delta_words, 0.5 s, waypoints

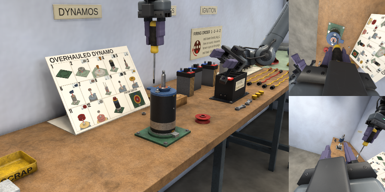R 245 152 885, -60 -15 -78, -64 -50 59, 44. L 34 97 896, 2 100 1, -80 1 59, 30. Base. Camera 427, 0 30 95, 100 1 0

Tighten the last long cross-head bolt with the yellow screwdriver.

R right 0 tipaway 0 L right 8 down 2 near 15 ccw 52 close 30 B500500500
